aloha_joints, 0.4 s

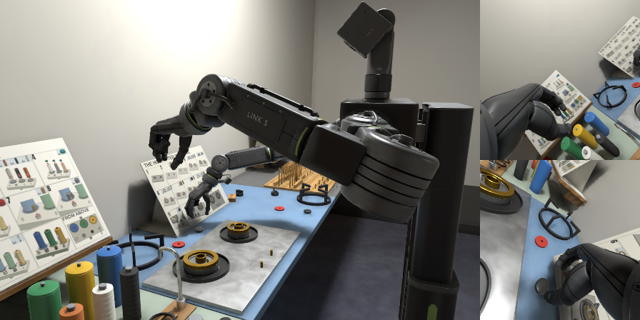R joints 63 28 -73 58 87 -47 -31, 642 -135 75, -1 1 -100, 63 78 0, 46, tips 13 10 104, 20 68 105, 5 69 105, -8 34 55, -18 33 48. L joints 96 103 -75 125 91 -51 11, 440 381 399, 34 -9 -94, -91 24 -35, 22, tips 13 -22 104, 20 -56 105, 5 -56 105, -8 -34 55, -18 -33 50. Torso joints 775. Base. Camera 50 998 555, 35 -91 -21, -94 -35 0
[1.672, 1.795, -1.308, 2.184, 1.592, -0.887, 0.190, 0.27, 0.013, -0.022, 0.104, 0.020, -0.056, 0.105, 0.005, -0.056, 0.105, -0.008, -0.034, 0.055, -0.018, -0.033, 0.050, 1.096, 0.494, -1.279, 1.016, 1.521, -0.821, -0.545, 0.57, 0.013, 0.010, 0.104, 0.020, 0.068, 0.105, 0.005, 0.069, 0.105, -0.008, 0.034, 0.055, -0.018, 0.033, 0.048, 0.775, 0.000, 0.000, 0.000]

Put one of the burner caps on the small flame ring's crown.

[1.671, 1.795, -1.308, 2.183, 1.594, -0.885, 0.188, 0.27, 0.013, -0.022, 0.104, 0.020, -0.056, 0.105, 0.005, -0.057, 0.105, -0.008, -0.034, 0.055, -0.018, -0.033, 0.050, 1.071, 0.465, -1.273, 0.958, 1.516, -0.784, -0.579, 0.58, 0.012, 0.009, 0.104, 0.020, 0.068, 0.105, 0.005, 0.069, 0.105, -0.008, 0.034, 0.055, -0.018, 0.033, 0.049, 0.775, 0.000, 0.000, 0.000]
